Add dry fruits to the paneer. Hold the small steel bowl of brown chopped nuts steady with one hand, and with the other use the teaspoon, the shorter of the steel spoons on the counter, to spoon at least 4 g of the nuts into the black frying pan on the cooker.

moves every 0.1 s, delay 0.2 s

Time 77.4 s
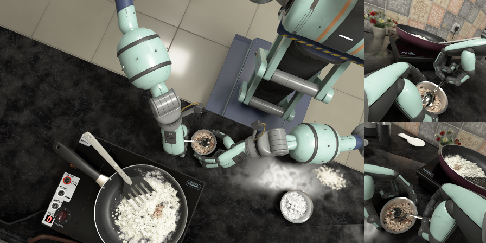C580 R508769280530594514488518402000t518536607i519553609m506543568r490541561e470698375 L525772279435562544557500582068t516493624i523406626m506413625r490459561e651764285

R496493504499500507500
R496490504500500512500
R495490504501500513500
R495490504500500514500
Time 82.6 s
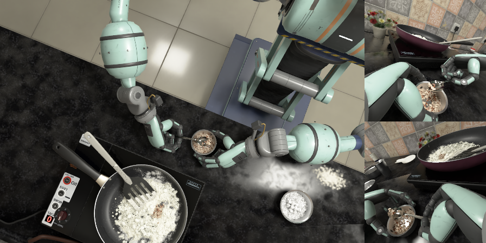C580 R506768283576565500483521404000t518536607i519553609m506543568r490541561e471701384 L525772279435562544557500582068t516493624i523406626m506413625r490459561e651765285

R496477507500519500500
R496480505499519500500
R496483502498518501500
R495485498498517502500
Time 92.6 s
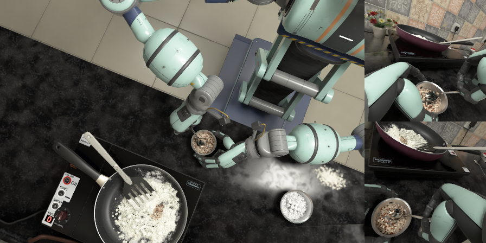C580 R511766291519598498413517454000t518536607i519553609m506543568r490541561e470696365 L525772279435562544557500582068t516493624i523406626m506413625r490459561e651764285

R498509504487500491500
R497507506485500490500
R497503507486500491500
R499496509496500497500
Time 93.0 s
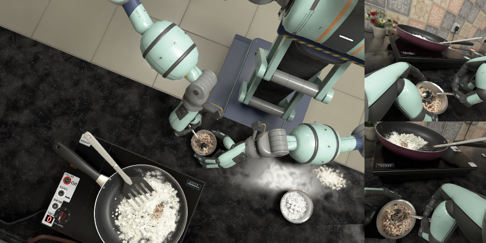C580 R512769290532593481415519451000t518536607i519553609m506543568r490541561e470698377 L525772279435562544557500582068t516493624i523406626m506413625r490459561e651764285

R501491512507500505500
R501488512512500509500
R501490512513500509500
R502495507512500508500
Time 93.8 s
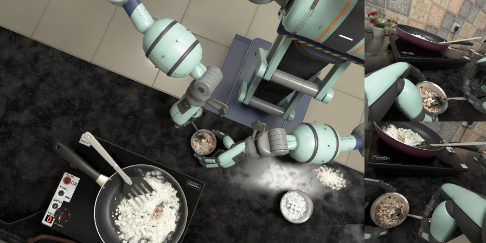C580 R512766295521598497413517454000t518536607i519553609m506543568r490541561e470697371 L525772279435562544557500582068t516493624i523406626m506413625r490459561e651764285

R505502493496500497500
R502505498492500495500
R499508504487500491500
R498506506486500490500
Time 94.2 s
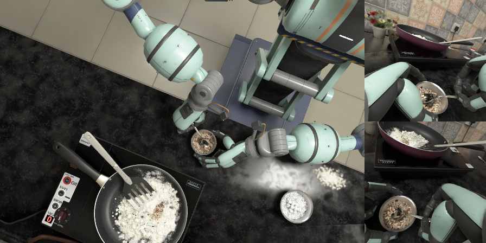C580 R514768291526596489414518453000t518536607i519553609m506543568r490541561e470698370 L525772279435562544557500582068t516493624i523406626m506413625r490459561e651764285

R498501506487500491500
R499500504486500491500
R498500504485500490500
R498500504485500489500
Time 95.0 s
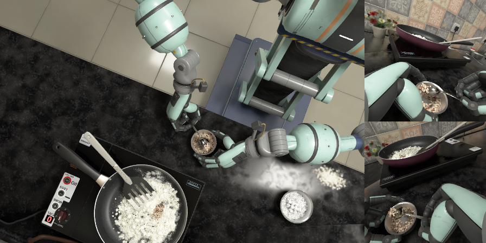C580 R513769292550573455419521445000t518536607i519553609m506543568r490541561e473697396 L525772279435562544557500582068t516493624i523406626m506413625r490459561e651764285

hold
hold
R501500501
hold
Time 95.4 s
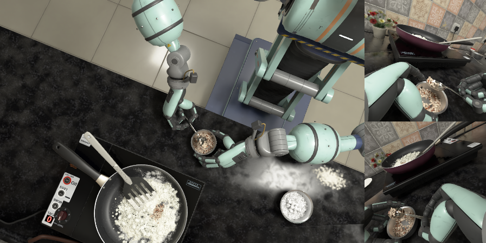C580 R511768293556564448421521442000t518536607i519553609m506543568r490541561e474696401 L525772279435562544557500582068t516493624i523406626m506413625r490459561e651764285

hold
R501500502
R501501502
hold
hold
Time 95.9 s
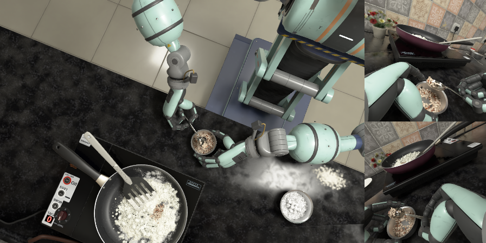C580 R511768293556564448421521442000t518536607i519553609m506543568r490541561e474696401 L525772279435562544557500582068t516493624i523406626m506413625r490459561e651764285

hold
R498481498500505499500
R495464492500511500500
R491461484499514502500
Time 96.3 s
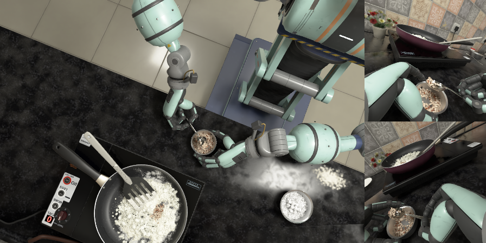C580 R511765292555564446420522444000t518536607i519553609m506543568r490541561e474695402 L525772279435562544557500582068t516493624i523406626m506413625r490459561e651764285

R487467477499514504500
R481475472499513507500
R478480468498511509500
R476484467499510509500e491504452
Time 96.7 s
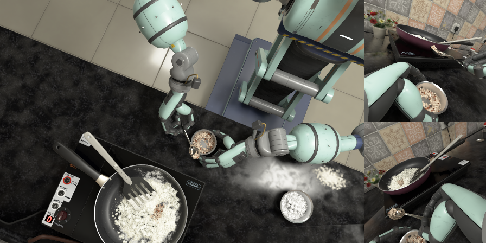C580 R506752284542565437410518459000t518536607i519553609m506543568r490541561e473695399 L525772279435562544557500582068t516493624i523406626m506413625r490459561e651764285

R475486467501510509500
R474489467502509508500
R473492467503508507500
R472493468504507507500
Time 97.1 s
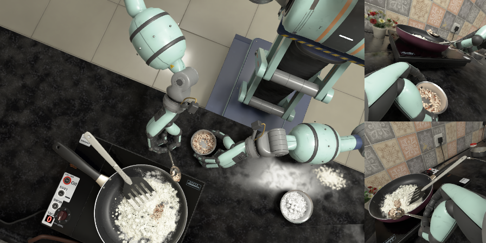C580 R494746269523570432404505473000t518536607i519553609m506543568r490541561e470696384 L525772279435562544557500582068t516493624i523406626m506413625r490459561e651764285

R472492468505507508500e501497453
R477492472507506510500
R483492477508505513500
R492493485507503515500 L501499502
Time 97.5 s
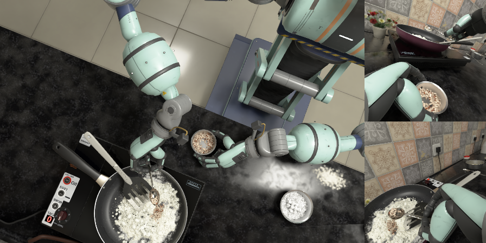C580 R481743255508576435401496483000t518536607i519553609m506543568r490541561e470696369 L525772279435562544557500582068t516493624i523406626m506413625r490459561e651764285

R498494492506501517500
R501496496506499517500
R503497497505497517500
R503497497505496517500e506499477
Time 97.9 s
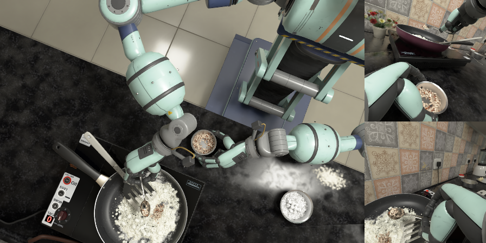C580 R477741248485582445405473485000t518536607i519553609m506543568r490541561e472695354 L525772279435562544557500582068t516493624i523406626m506413625r490459561e651764285

R503497497505495517500
R503497498505494516500
R503498499506494516500 Lt499496500i501502500
R502497498507494516500
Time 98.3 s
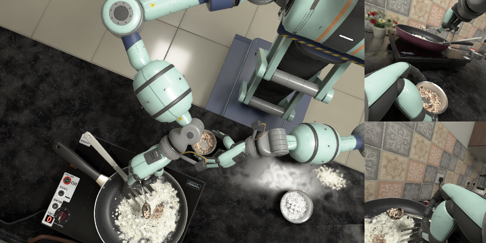C580 R478740247470581449414454477000t518536607i519553609m506543568r490541561e473694350 L525772279435562544557500582068t516493624i523406626m506413625r490459561e651764285

R502497497507493515500
R502497496507493514500e505495484
R502497496508493514500
R502496497509493514500
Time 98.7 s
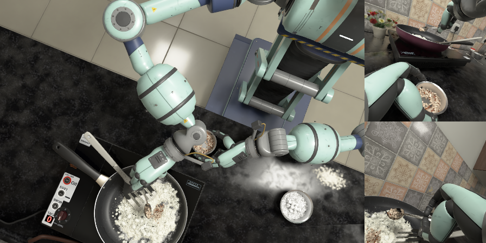C580 R478739245457577454430439464000t518536607i519553609m506543568r490541561e474694347 L525772279435562544557500582068t515493624i523407626m506413625r490459561e651764285

R502496497509493513500
R502497497509493514500 Lt501495500
R502497497509493513500
R502497498505496508500
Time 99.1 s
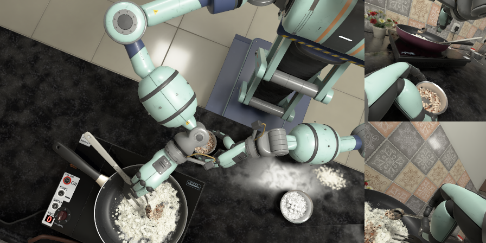C580 R478738244445573459448432448000t518536607i519553609m506543568r490541561e475691344 L525772279435562544557500582068t515493624i524407626m506413625r490459561e651765285

hold
hold
hold
hold
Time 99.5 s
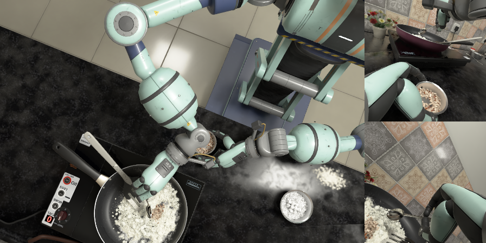C580 R478737242440570461457431442000t518536607i519553609m506543568r490541561e475690343 L525772279435562544557500582068t515493624i524407626m506413625r490459561e651765285

Lt502496500i499501500
hold
hold
R500493504498503493500 Lt500498500i500501500m500502500
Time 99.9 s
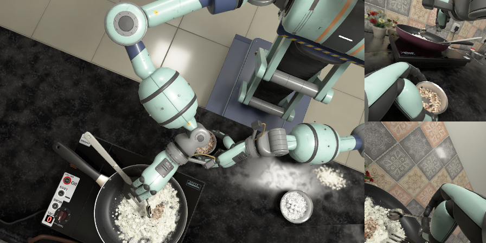C580 R478737243440570461457431442000t518536607i519553609m506543568r490541561e475690343 L525772279435562544557500582068t516493624i523407626m506413625r490459561e651765285

R501487506496505487500e501496498 Lt499500500i501500500m501500500
R502486510495507484500e500495500 Lt499501500m500499500
R503488512496507484500e500496501 Li500499500
R504491515497507484500 Lt500501500i500498500m500499500
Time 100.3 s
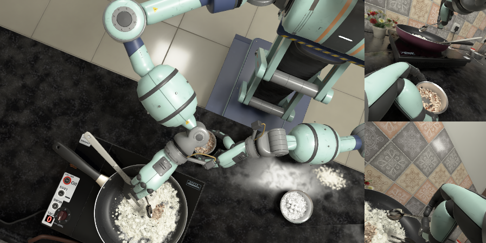C580 R478734244447575461446435447000t518536607i519553609m506543568r490541561e475689345 L525772279435562544557500582069t516493624i523407625m507413625r490459561e651765285

R506494518499508484500 Lt500501500i500498500m500498500
R507494524502508484500 Lt500505500i500495500m500495500
R511498531506507484500 Lt500510500i500492500m500490500r500501502
R514499539508507485500e498494509 Lt500513500i500492499m500488500r500501504
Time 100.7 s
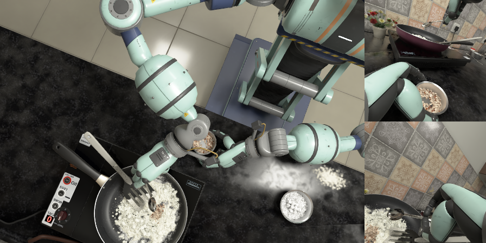C580 R481732251463585463426449456000t518536607i519553609m506543568r490541561e473687349 L525772279435562544557500582072t516495624i523404625m506411625r490459561e651765285

R516499544508505487500 Li500495499
R517500547508503488500 Lm500496500r500500503
R516504547509501487500 L501500502
R511509542507497487500 L500492501i500501501
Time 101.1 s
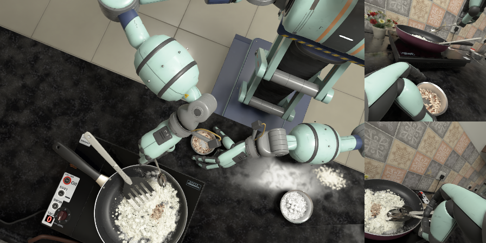C580 R487732268479595475414470458000t518536607i519553609m506543568r490541561e471685358 L525772279435562544557500582096t516508624i523395625m507398625r490460565e651764285

R505517534503493487500 L500484501i500502501
R497530526499491489500 L502481501i500503501
R490540519496489492500 L503482500e496494492
R488536515495487494500 L505482498
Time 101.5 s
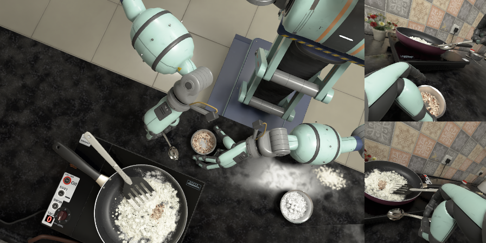C580 R492738284499598482413490451000t518536607i519553609m506543568r490541561e470688375 L525768279435562544557500582096t516509624i523397625m507398625r490460566e651764284

R488524514494485495500 L507482497
R489511512495483496500 L511478494
R491503511497482498500 L514473493
R492499509498482500500 L515470492
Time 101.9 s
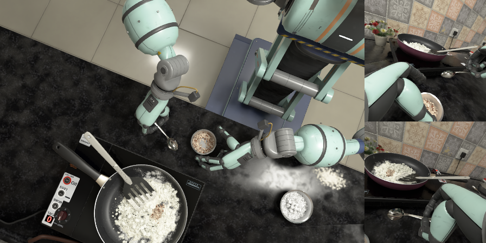C580 R487752290512597477424494435000t518536607i519553609m506543568r490541561e472693395 L528760277435562544556500583096t516509624i523398625m507398625r490460566e651762281

R493499507499482501500 L514470492
R494499507501482501500 L514471492
R493499507502482501500 L513473493e503488486
R493498506501482502500 L508483496
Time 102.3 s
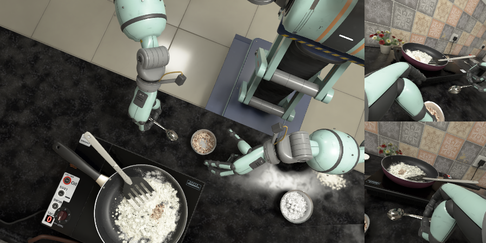C580 R483752293518596481447493415000t518536607i519553609m506543568r490541561e476693407 L535747273435562544557500582096t516509624i523398625m507398625r490460566e654756273

R493498507500482502500 L503494500
R492499508500482501500
R492499507500482500500
R492499507500481499500
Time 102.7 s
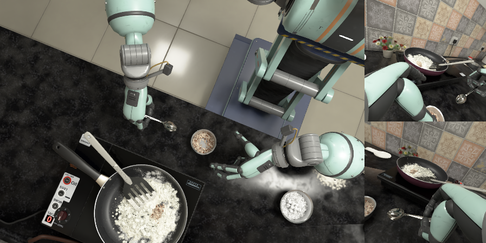C580 R481752296520597487468494405000t518536607i519553609m506543568r490541561e477693409 L537742271435562544557500582096t516509624i523398625m507398625r490460566e654754271

R493500506500481499500
R493500506500481500500
R493499506499482501500
R493498506499482501500
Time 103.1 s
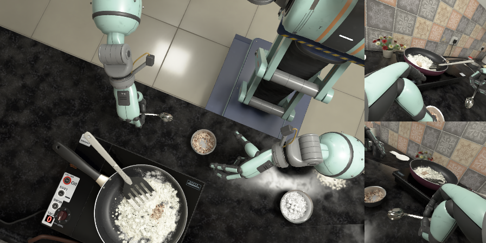C580 R477752298524597493495494400000t518536607i519553609m506543568r490541561e477693409 L537742271435562544557500582096t516509624i523398625m507398625r490460566e654754271

R493499506499482502500
R493499505499482502500
R493500505500482502500
R492499505500481501500
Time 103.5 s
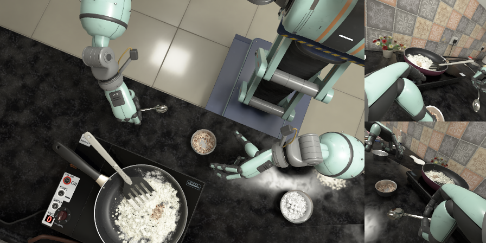C580 R474752300524597498522493403000t518536607i519553609m506543568r490541561e475693405 L537742271435562544557500582096t516509624i523398625m507398625r490460566e654754271

R492499505501481500500
R492501505502482498500
R493503504502483496500e490499459 Le498498498
R493512503503484494500
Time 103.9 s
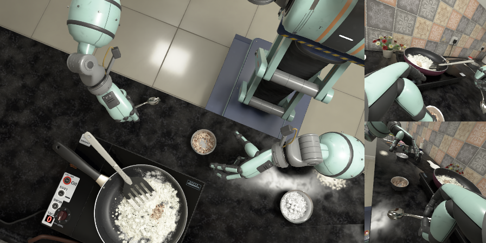C580 R470752302523597505548494413000t518536607i519553609m506543568r490541561e473693398 L537742271435562544557500582096t516509624i523398625m507398625r490460566e654754271

R492520501504485492500
R493532501505485491500
R494536500505486491500
R498534501503492495500
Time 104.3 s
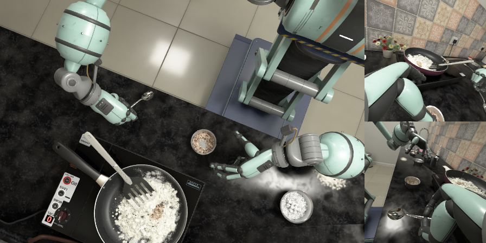C580 R467759303530594516567491426000t518536607i519553609m506543568r490541561e470693385 L537742271435562544557500582096t516509624i523398625m507398625r490460566e654755271

R501529502
R502522503500500500500
R502518502
R501514502500500501500
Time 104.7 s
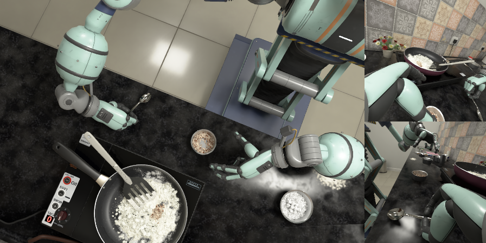C580 R465773303535591523573489433000t518536607i519553609m506543568r490541561e470700371 L536742271435562544557500582096t516509624i523398625m507398625r490460566e654755272

R501510501
R501506501
R501504502
hold
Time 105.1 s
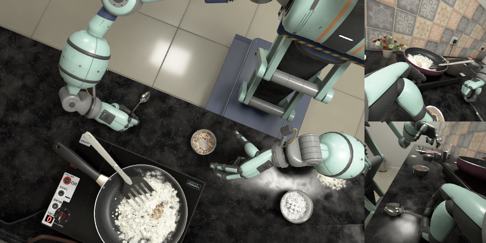C580 R466779303534591523574489433000t518536607i519553608m506543568r490541561e470703368 L536742271435562544557500582096t516509624i523398625m507398625r490460566e654755272

hold
R501501502
hold
hold
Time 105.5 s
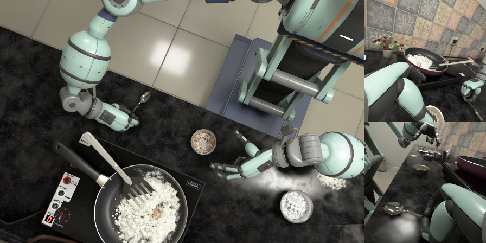C580 R466779303534591523574489433000t518536607i519553608m506543568r490541561e470703368 L537742271435562544557500582096t516509624i523398625m507398625r490460566e654755271

hold
Rt500502499i500499500
Rt501500500i500499500
Rt500499500i500501500
hold
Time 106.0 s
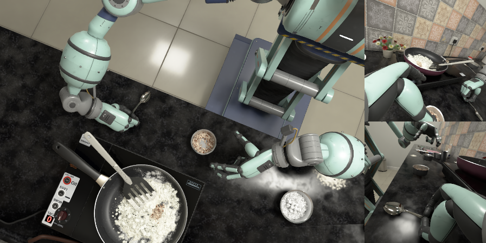C580 R466779303534591523574489433000t518536607i519553608m506543568r490541561e470703367 L537742271435562544557500582096t516509624i523398625m507398625r490460566e654755271

Rt500498500i500502500
Rt500498500i500502500
Rt500494501i499506500
Rt499492500i498511500m500500502r500500503
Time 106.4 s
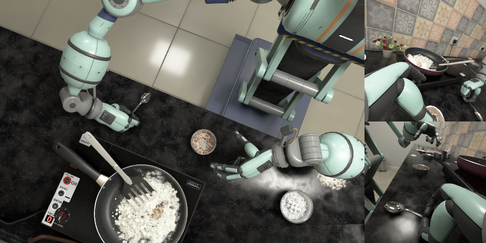C580 R465779303534591523574489433000t518534606i519554608m506544568r490541561e471703367 L537742271435562544557500582096t516509624i523398625m507398625r490460566e654755271

Rt498489500i498512500m500501503r500500504
Rt498485499i499512500m500501503
Rt497483500i498511500m500500504r500500502
Rt496482503i499511500
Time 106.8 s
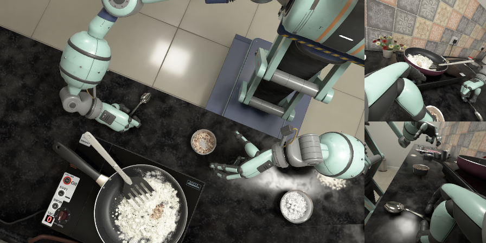C580 R466779303534591523574489433012t518527606i518564608m506544570r490541563e471703367 L537742271435562544557500582096t516509624i523398625m507398625r490460566e654755271

Rt496485504i499508501r500500501
Rt496489503m500500501
Rt496491503
hold
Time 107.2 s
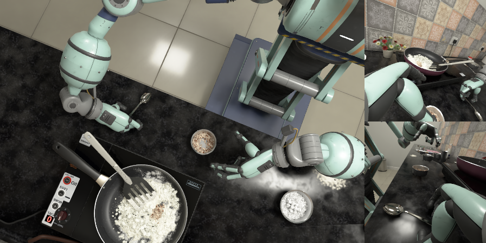C580 R466778302534591523574490433033t516512609i516578608m506544574r490541565e470703367 L537742271435562544557500582096t516509624i523398625m507398625r490460566e654755271

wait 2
Rt496491502
hold
R499503505t495492503
R499498505
R499488505t495492502
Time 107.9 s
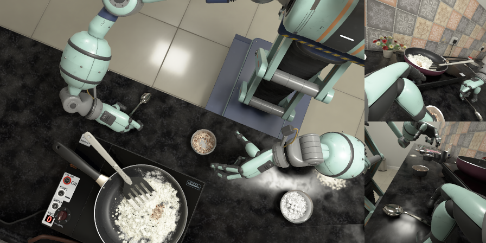C580 R466778302534591523574490433035t516512610i516579609m506544574r490541566e470703368 L537742271435562544557500582096t516509624i523398625m507398625r490460566e654755271

R500474504t496494500
R502463503500500497500t501503499
R503461505502499494500t504508497
R504462510504498491500t504508496
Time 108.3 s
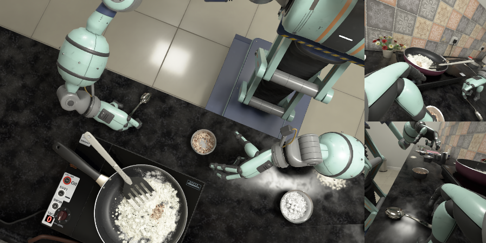C580 R465773303534591524574490433042t511505613i516579609m506544574r490541566e470700371 L536742271435562544557500582096t516509624i523398625m507398625r490460566e654755271

R505465514505498488500t503506497
R506468518506498486500
R508471521506497486500e500498487
R510472524506497486500
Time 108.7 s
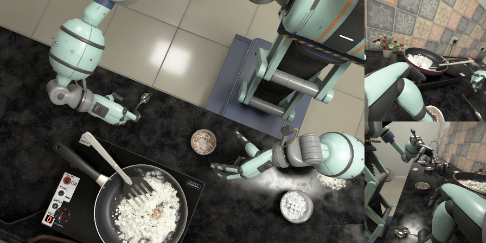C580 R467755308546584530573483434032t516514609i516579609m506544574r490541566e470697374 L537742271435562544557500582096t516509624i523398625m507398625r490460566e654755271

R511474527506497487500
R509482522505498490500
R504491511
hold
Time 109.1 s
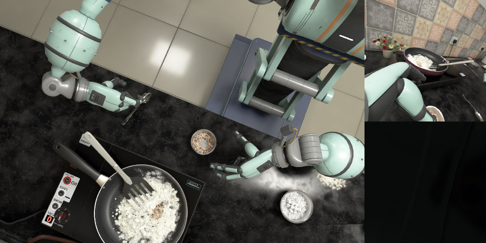C580 R472743318559571539572475435031t516515609i516579609m506544574r490541566e470696379 L537742271435562544557500582096t516509624i523398625m507398625r490460566e654754272

R501500501
hold
hold
hold
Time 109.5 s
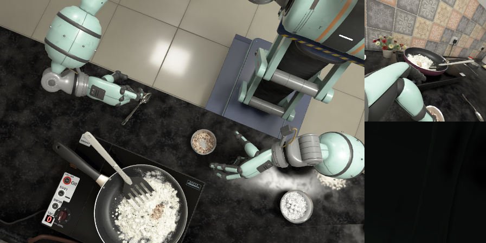C580 R472742319561568540571474435031t516515609i516579609m506544574r490541566e470696379 L536742271435562544557500582096t516509624i523398625m507398625r490460566e654754272

hold
R501499501
hold
hold
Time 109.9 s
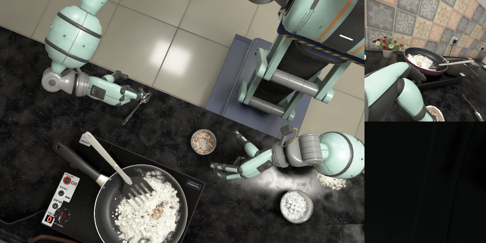C580 R472742320561568540571474435031t516515609i516579609m506544574r490541566e470696379 L537742271435562544557500582096t516509624i523398625m507398625r490460566e654754272

hold
hold
hold
hold
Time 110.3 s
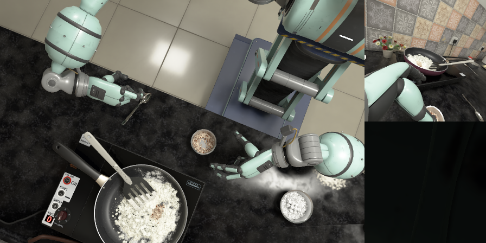C580 R472742319561568540571474435031t516515609i516579609m506544574r490541566e470696379 L537742271435562544557500582096t516509624i523398625m507398625r490460566e654754272

hold
hold
hold
